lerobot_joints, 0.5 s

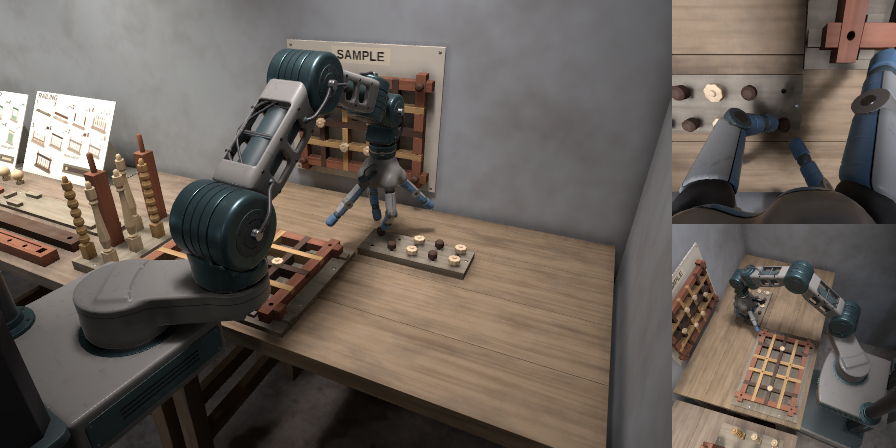R joints 52 -54 46 74 0 60 -50, 642 -117 863, 0 0 -100, 62 78 0, 28, tips 0 -24 157, 124 0 138, 0 23 158, -124 0 138. Torso joints 570. Base. Camera -240 -612 1410, 71 51 -48, 56 -82 -3
{"j1.pos": 52.2, "j2.pos": -53.9, "j3.pos": 46.3, "j4.pos": 73.7, "j5.pos": 0.0, "j6.pos": 60.1, "j7.pos": -50.0, "grip.pos": 17, "thumb_x.pos": 0.0, "thumb_y.pos": -23.6, "thumb_z.pos": 157.4, "index_x.pos": 124.2, "index_y.pos": 0.0, "index_z.pos": 138.0, "middle_x.pos": 0.0, "middle_y.pos": 23.4, "middle_z.pos": 157.7, "ring_x.pos": -124.1, "ring_y.pos": 0.0, "ring_z.pos": 138.1, "t1.pos": 569.9, "forward.pos": 0.0, "left.pos": 0.0, "turn_left.pos": 0.0}

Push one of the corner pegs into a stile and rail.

{"j1.pos": 52.6, "j2.pos": -54.4, "j3.pos": 48.0, "j4.pos": 75.0, "j5.pos": 0.3, "j6.pos": 56.7, "j7.pos": -50.2, "grip.pos": 17, "thumb_x.pos": 0.0, "thumb_y.pos": -23.4, "thumb_z.pos": 157.6, "index_x.pos": 124.5, "index_y.pos": 0.0, "index_z.pos": 138.4, "middle_x.pos": 0.0, "middle_y.pos": 23.1, "middle_z.pos": 158.0, "ring_x.pos": -124.3, "ring_y.pos": 0.0, "ring_z.pos": 138.5, "t1.pos": 569.9, "forward.pos": 0.0, "left.pos": 0.0, "turn_left.pos": 0.0}
